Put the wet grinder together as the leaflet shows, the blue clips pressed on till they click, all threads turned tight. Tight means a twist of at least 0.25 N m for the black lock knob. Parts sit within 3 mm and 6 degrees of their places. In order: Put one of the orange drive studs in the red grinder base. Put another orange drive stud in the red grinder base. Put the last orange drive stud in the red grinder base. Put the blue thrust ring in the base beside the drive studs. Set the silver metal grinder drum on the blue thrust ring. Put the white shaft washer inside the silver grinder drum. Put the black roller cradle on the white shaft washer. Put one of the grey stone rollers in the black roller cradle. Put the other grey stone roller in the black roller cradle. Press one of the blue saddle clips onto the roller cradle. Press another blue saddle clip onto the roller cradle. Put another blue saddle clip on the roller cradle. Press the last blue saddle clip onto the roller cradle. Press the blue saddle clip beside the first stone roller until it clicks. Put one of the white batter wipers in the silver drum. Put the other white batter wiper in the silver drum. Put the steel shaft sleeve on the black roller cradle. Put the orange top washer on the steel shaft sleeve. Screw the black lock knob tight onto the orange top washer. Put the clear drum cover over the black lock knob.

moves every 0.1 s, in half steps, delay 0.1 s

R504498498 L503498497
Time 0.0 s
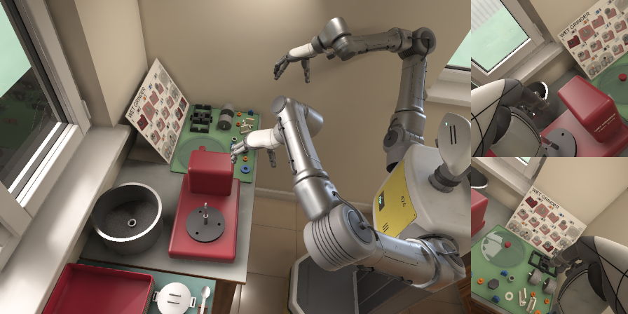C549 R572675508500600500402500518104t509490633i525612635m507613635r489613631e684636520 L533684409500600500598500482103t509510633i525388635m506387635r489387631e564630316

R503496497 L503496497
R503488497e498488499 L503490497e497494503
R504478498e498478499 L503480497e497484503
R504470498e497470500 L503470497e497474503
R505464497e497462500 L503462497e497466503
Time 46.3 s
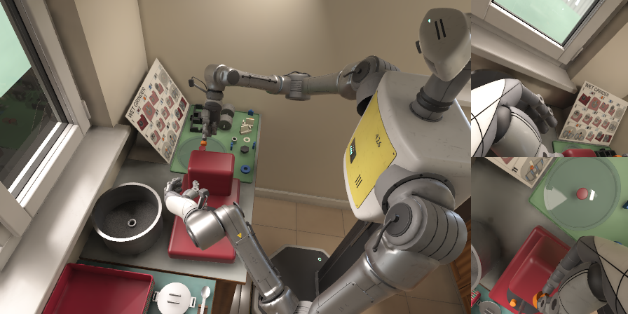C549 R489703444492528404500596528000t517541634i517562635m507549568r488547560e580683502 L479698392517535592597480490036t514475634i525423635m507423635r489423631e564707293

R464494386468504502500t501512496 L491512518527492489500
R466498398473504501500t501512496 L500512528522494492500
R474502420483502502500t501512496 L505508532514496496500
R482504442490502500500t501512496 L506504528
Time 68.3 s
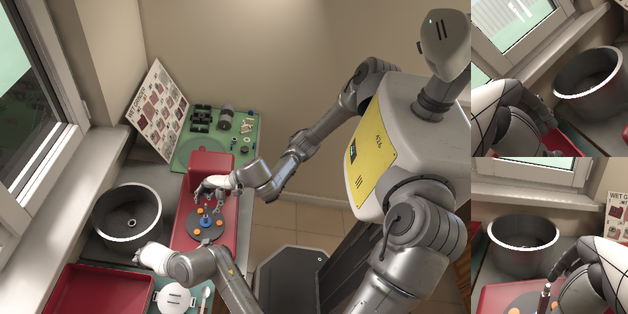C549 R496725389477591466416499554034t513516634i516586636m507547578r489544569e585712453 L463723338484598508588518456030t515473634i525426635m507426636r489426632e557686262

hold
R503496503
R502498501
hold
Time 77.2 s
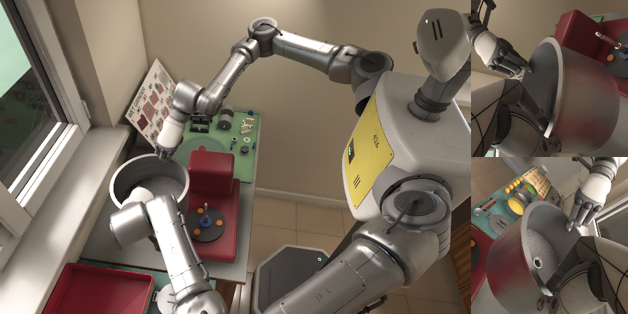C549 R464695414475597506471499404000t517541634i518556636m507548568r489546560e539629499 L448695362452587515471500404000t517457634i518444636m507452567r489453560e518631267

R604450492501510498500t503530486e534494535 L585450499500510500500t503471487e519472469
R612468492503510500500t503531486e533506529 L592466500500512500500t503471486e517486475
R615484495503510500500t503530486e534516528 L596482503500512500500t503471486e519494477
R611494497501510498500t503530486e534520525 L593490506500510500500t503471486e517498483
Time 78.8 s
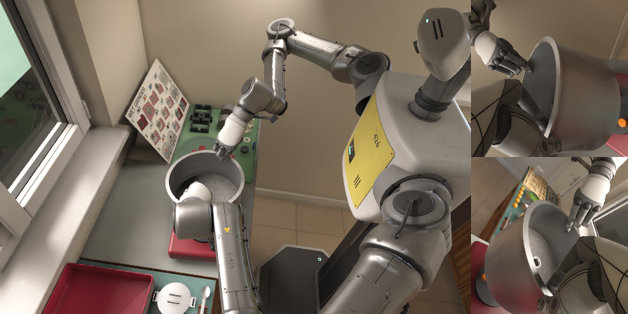C549 R508688412476597510456499410000t517541634i518556636m507549568r489547560e558636514 L484689364455587522456501410000t517457634i518444636m507452567r489453560e529626252

R516512490505514497500t503531486 L496518502503514500500t503471486
R517516488504518498500t503531486 L491518505500518500500t503471486
R521518486503518500500t503531486 L487516507500520500500t503471486
R523516488503520500500t503531486e484532479 L488514508499520502500t503471486
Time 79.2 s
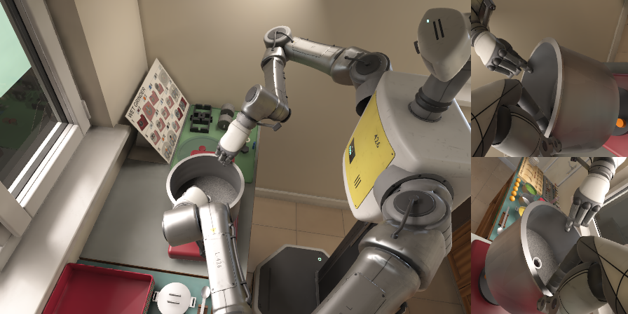C549 R511693411479597514447500415000t517541634i518556636m507549568r489547560e556642512 L482694365459587528447502415000t517457634i518444636m507452567r489453560e527627255

R521516486501520498500t503530486e478518477 L492514509499520502500t503471486e476516532
R520516485501520498500t503530486e477518474 L491514508499520502500t503471486e476520532
R520518485503520500500t503531486e481528472 L490516510500520500500t503471486e475524534
R518518484503522500500t503531486e481536466 L490516510499520502500t503471486e477526535
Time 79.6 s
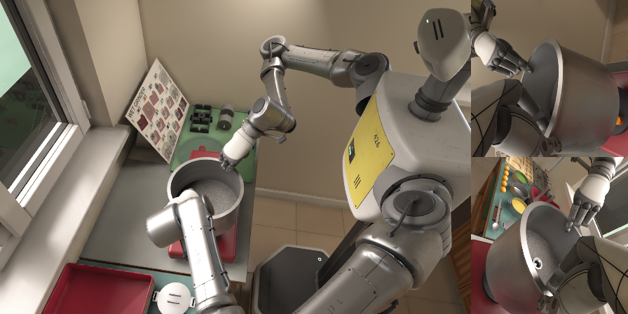C549 R514698408481597517435501424000t517541634i518556636m507549568r489547560e554649507 L479699367463586534435502424000t517457634i518444636m507452567r489453560e523630260

R518518484501522498500t503531486e485540467 L491516511499520502500t503471486e478528536
R518516481501520498500t503531486e486540466 L491514511499520502500t503471486e477526538
R518516481503520500500t503531486e485538467 L493514512499520502500t503471486e477526541
R517516483503520500500t503531486e486536463 L493514512499520502500t503471486e477524541
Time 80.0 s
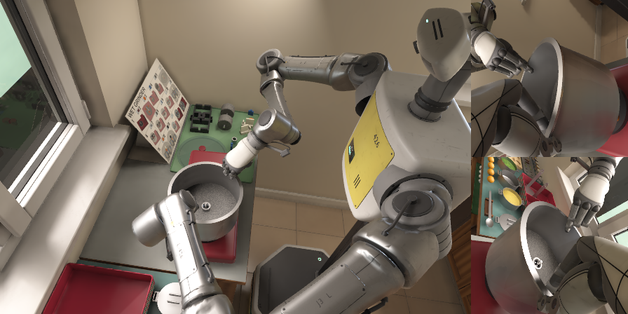C549 R517704405484597519424500435000t517541634i518556636m507549568r489547560e552659501 L476705370469586540424502435000t517457634i518445636m507452567r489453560e519636266

R514516486501518498500t503531486e490530468 L495512509499516502500t503471486e481522539
R510514488501512498500t503531486e494520479 L498510506499512502500t503471486e483516530
R509506492501506498500t503531486e494510488 L502504501t503471486e490510522
Rt503531486e494500495 L506496499t503471486e493504515
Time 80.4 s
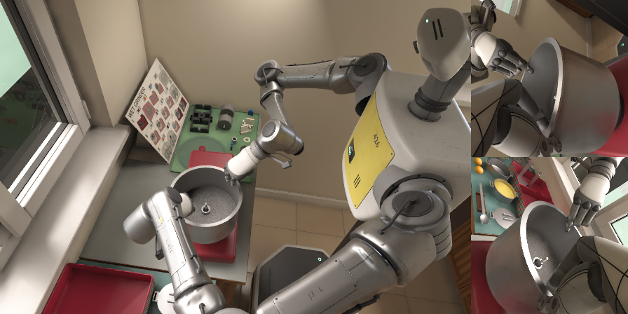C549 R518709402486597521418500443000t517541634i518556636m507549568r489547560e551667495 L474710372473586543417502444000t517457634i518444636m507452567r489453560e517641272

R506492499t503530486 Lt503471486e494500508
Rt503530486 L507488498t503471486
Rt503531486 L506488499500500500500t503471486
Rt503531486 Lt503471486
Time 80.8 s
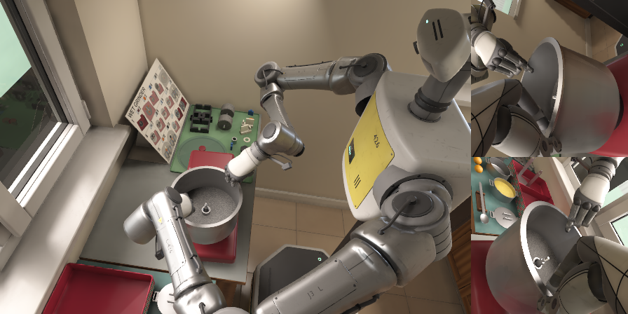C549 R519709402486597521417501444000t517541634i518556636m507549568r489547560e551668494 L474710372473586543417502444000t517457634i518444636m507452567r489453560e516642273

Rt503531486 Lt503471486
R504500498t503531486 L504498498499500502500t503471486
R503516500t503531486e503502503 L504512498t503471486
R502530501t503530486e509508502 L506528499t503471486
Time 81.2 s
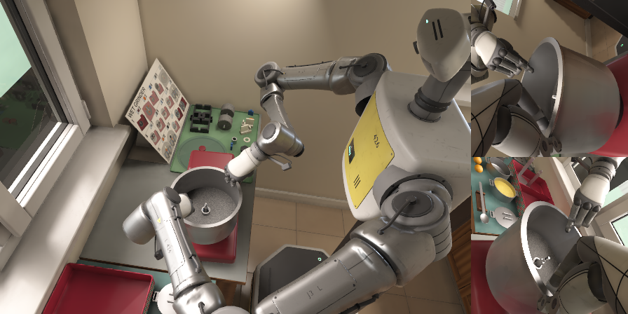C549 R519710402486597521417501444000t517541634i518556636m507549568r489547560e552668494 L473711372474586543417502444000t517457634i518444636m507452567r489453560e516642273

R503536500t503530486e512512502 L504536501t503471486
R504536498t503531486e510514498 L504534501t503471486
R506526499t503531486e507510498 L504524498t503471486
R506512499t503531486e503502500 L507512498t503471486
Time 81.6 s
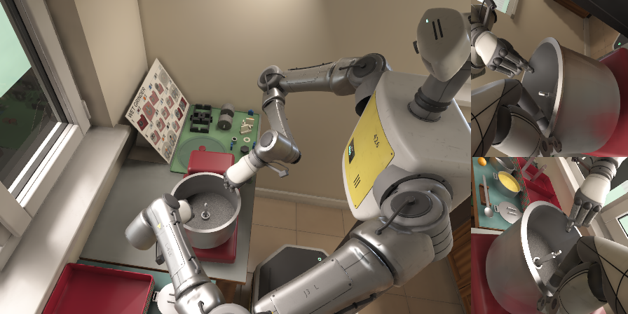C549 R518719403486597522417501444000t517541634i518556636m507549568r489547560e555672494 L473720373474587543417503444000t517457634i518444636m507452567r489453560e517647276

R506500499t503531486e497496500 Lt503471486
Rt503531486e494494501 Lt503471487
Rt503531486 Lt503471487
Rt503531486 L503492500t503471486
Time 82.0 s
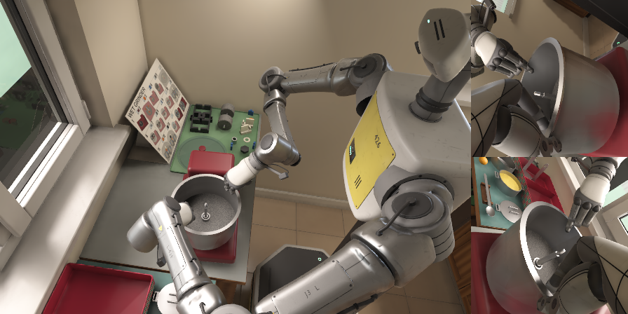C549 R519721402486597521417500444000t517541634i518556636m507549568r489547560e556673494 L474722372474586543417502444000t517457634i518445636m507452567r489453560e517648276

R503490500500500500500t503531486 L504488498500500500500t503471486
Rt503531486 Lt503471486
Rt503531486 Lt503471486
R506490499t503531486 L506490499t503471486
R504500501t503528488i506472486 L504500501t503474488i505528486
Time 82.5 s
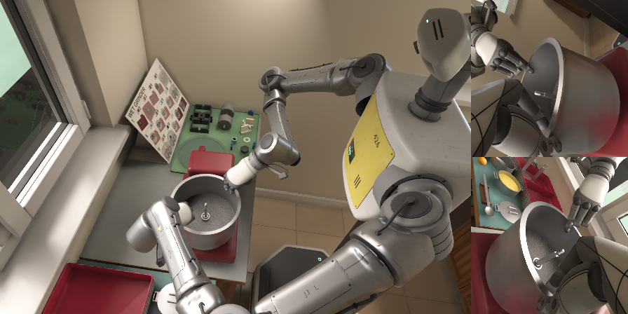C549 R518721403485597521417500444000t517541634i518556636m507549568r489547560e556673495 L473722372474586543417503444000t517457634i518445636m507452567r489453560e517648276

Rt501513496i502487495 L504500501499500502500t501488496i502513495
R502502501t500499500i500501500 L504498501t500501500i500499500
R500502503503500497500 L502500501
Rt500499500 L502500501i500499500
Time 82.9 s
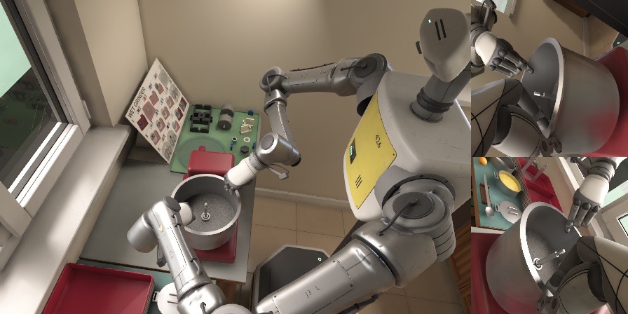C549 R519721402485597521417500444000t517540635i518557636m507549568r489547560e557673495 L474722372474586543417502444000t517459634i518444636m507452567r489453560e517649276

Ri500500499 Lt500500499
Rt500499500i500501500 Lt500501500i500499500
R503494500t499495499i499507499m500500502r500499502 L503494500t499505500i499494499m500500502r500501502
R503486500t499491499i499512499m500501504r500498505 L503486500t498510500i498487499r500502505
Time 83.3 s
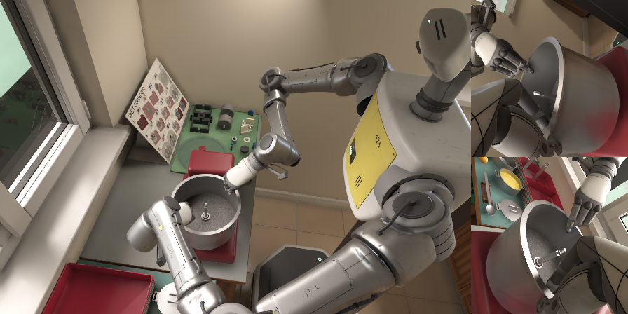C549 R518721403486597522417501444000t516538635i518558636m507549568r489547560e556673494 L473722373474586543417502444000t517460634i518442636m507452567r489453560e517649277

R503478500t498490500i498513500m500499505r500499506 L503476500t498511500i498487500m500501507r500503507
R503472500t499494500m500498508r500499506 L503472500t499507500m500501505r500502507
R503478500t500499500i500503500r500499505 L503478500t500502500m499501508r500501505
R503488500t500501500m500499505r500498504 L503488500r500500503
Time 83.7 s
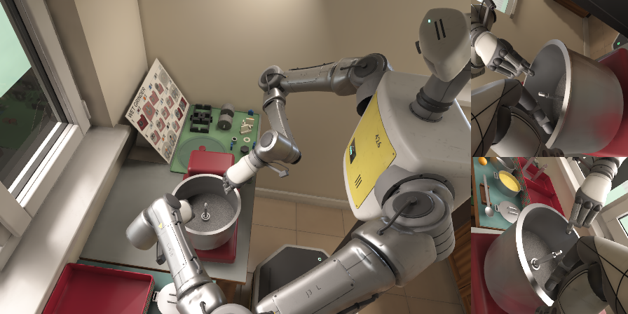C549 R518718403486597522417501444015t515529634i516571635m507548574r489545567e555672494 L474719373473587543417502444014t515471634i516429635m507453573r489456568e517647276

Ri500499500r500499503 Lm500500505r500500502
Rm500500502
hold
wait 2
R500500500
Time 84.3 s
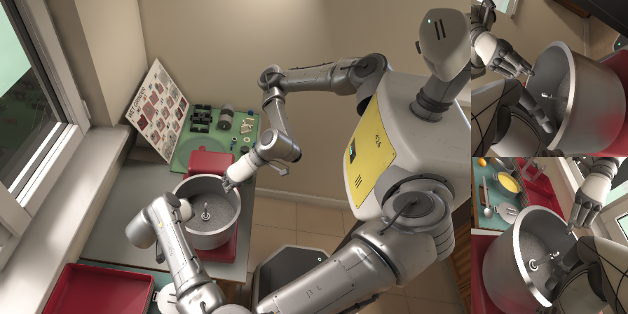C549 R518716403487597522417501444014t515529634i516572635m507547579r489544571e554671494 L474717372474587543417502444014t515471634i516428636m507453580r489457571e517646275

hold
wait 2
Ri500501500
Rt499494502i499508502
Rt497481502i499522502
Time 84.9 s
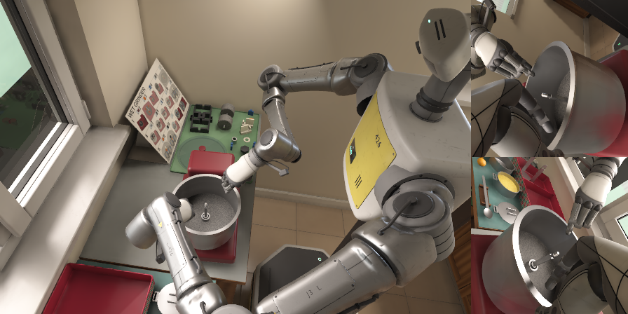C549 R518717403487597522417501444014t515529634i516573636m507547580r489544571e554671494 L474717372474587543417502444014t515471634i516428636m507453580r489457571e517646275

Rt496472501i500529501
Rt496472498i501527498
Rt497478496i501518496
Rt498488497
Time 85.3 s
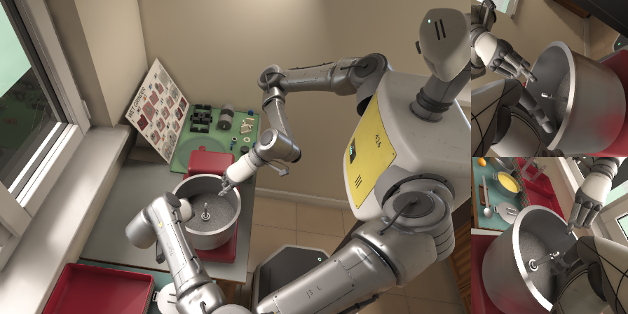C549 R518717403487597522417501444062t510498635i516606636m507547580r489544571e554671494 L474717372474587543417502444014t515471634i516428636m507453580r489457571e517646275

hold
hold
R507492523499506502500t501505501i500501500 L489490491
R511488550496516505500t501509501i500497500e533488539 L475480483500498500500
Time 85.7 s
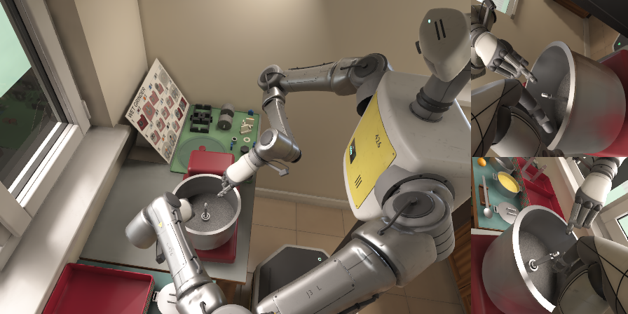C549 R518716403486597522417501444071t509490633i516607636m507547580r489544571e554671494 L473717372474587543417502444014t515471634i516428636m507453580r489457571e517646275

R516486572492528507500t502511501i500494500 L466474478501492498500
R519486585490540510500t502511500i500491499 L467472474501484496500
R520490590488548511500t502510498i500491499 L476476476502472491500e504482483
R518496592488552511500t502510495i500490496 L486480479503462490500
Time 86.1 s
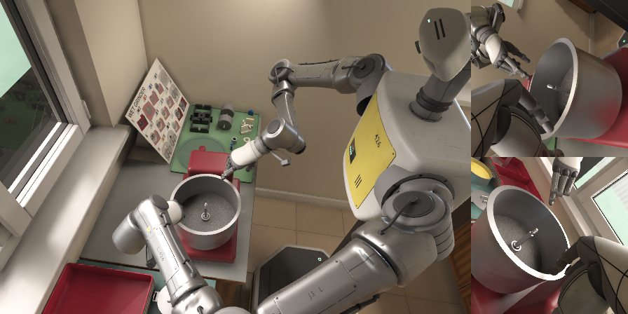C549 R521714419486597519407494464052t511504634i516598635m507547580r489544571e565670504 L466712367472587541422504438014t515471634i516428636m507453580r489457571e517644274

R518500592488552511500t503510492i500490493e578500540 L495482481504458488500
R518504592488552511500t503510490i500490490e578496537 L498482480506456487500
R518506592489554514500t502510493i500491492e576496530 L499484482506456487500
R520510593489554514500t502509497i501491496e574496526 L499484482506456487500
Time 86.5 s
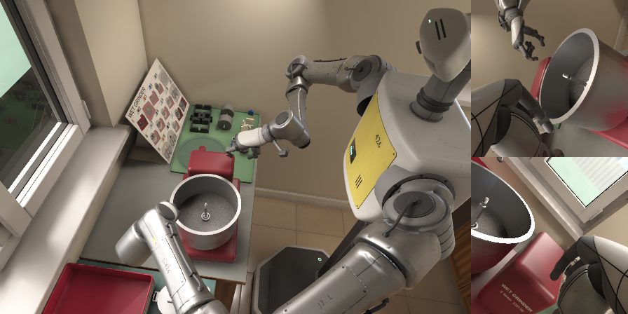C549 R524714438485598515401485502031t514518624i517584626m507547580r489544571e583670513 L464709363469589534446513417014t515471634i516428636m507453580r489457571e520640267

R518514592489554514500t500500502i500499500e569496522 L501484480506458489500
R518518592488554511500t500504500i501493497m500500498r500500498e566496517 L499484479506458489500
R517520591488554511500t499495500i500497499m500500501r500499500e561494513 L499484479504456488500
R518524589488554511500t500499498i500497500r500500501e555496511 L499486479506456487500
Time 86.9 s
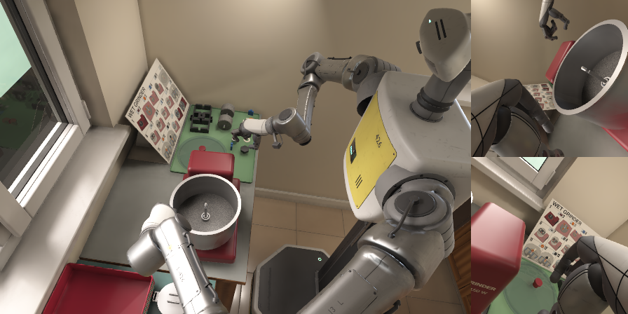C549 R528717457482598512411479541022t515523623i517576623m507547579r489544570e598669519 L464706358467590527476520405014t515471634i516428636m507453580r489457571e524634260

R517526583490552512500t500500499r500500501e548498508 L501488480504458488500e504458485
R516528579490550512500 L504488483504462488500e520504478
R514530578490550512500t500502500i500499500 L507488482507462488500
R516534579488552511500t500508499i501492498m500500498r500500498 L505492478507458488500
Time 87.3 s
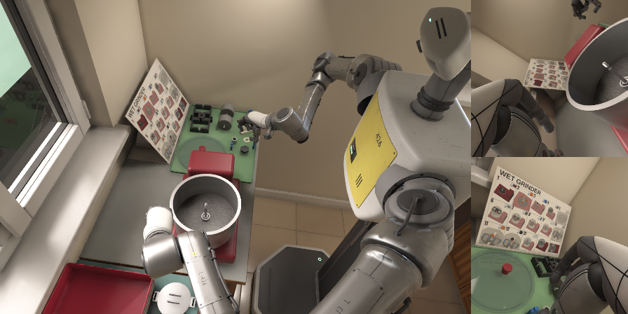C549 R531723475478597511434477572023t515522622i517575624m507547581r489543571e610667521 L463704354469593521506524403014t515471634i516428636m507453580r489457571e526626255

R517540581488552511500t500502500i500501500m499500500r500501500 L501492473506456487500
R517544581488554511500t500502500r500500501e529516493 L500492474504454488500
R517550578487554513500i499504501m500500501r500500501e524522489 L500496474504454488500
R517554575487554513500e521528484 L499498473504454488500
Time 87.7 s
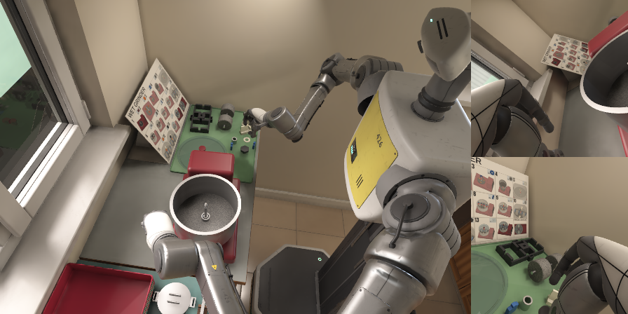C549 R534731492474596511468481593019t516526622i517575623m506547580r489544571e618669520 L464702349472595515538525411014t515471634i516428636m507453580r489457571e536642249

R515560571488554511500e516536477 L499498473504456488500
R513564564488554511500e510542472 L500500474504456488500
R512572558488554511500e505550465 L500504474506456487500
R509576549487554513500e510570446 L500506474504456488500
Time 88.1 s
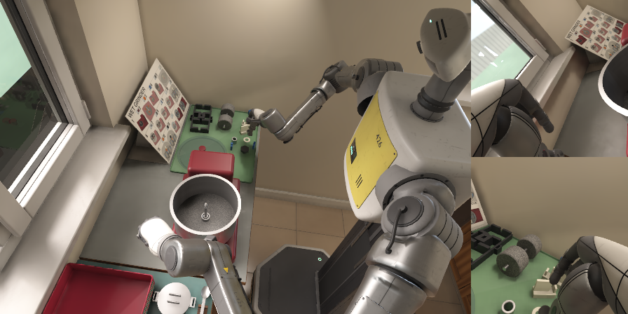C549 R536744506470595512507489599019t516526622i517576624m507547580r489544571e623675516 L464702344477597511566523429014t515471634i516428636m507453580r489457571e542654248

R508584538488550511500e516592420 L499508479504460488500
R509590528490544510500e510594411 L499510482503466490500
R506582515494530508500e501576419 L501510483502474491500
R503564505497516503500e494550444 L500510484501480496500
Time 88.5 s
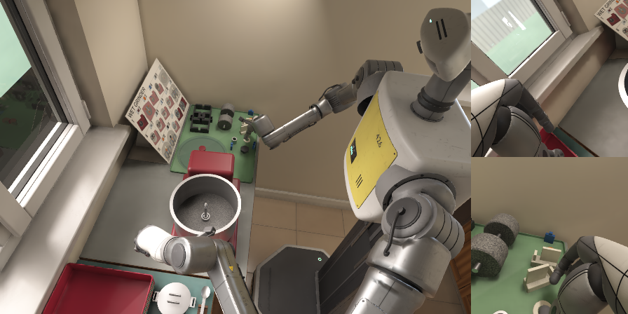C549 R538762515468594515540499592019t516526622i517576624m507547580r489544571e626691503 L464704340483598509584519450014t515471634i516428636m507453580r489457571e545661250

R501538498 L500506490501488498500
hold
hold
R501500498
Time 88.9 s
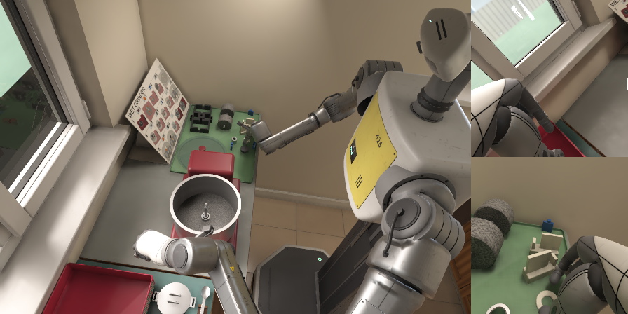C549 R538769515468594516543500590019t516526622i517576624m507547580r489544571e625697495 L463706338484598508588518456014t515471634i516428636m507453580r489457571e546664251

hold
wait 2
R500498500 L501500498
hold
hold
